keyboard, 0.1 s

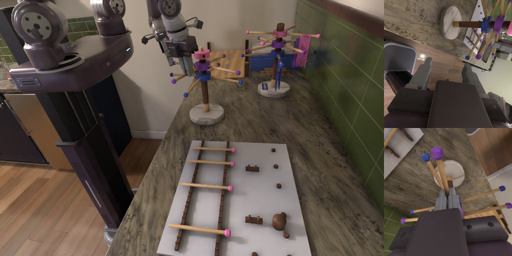R -42 273 751, 12 98 15, -78 0 62, 8. L -137 304 1034, 28 64 -71, 3 -75 -66, 66. Base. Camera 508, -6 57 82, 99 11 0

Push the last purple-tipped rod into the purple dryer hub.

R> d2 w2 x8
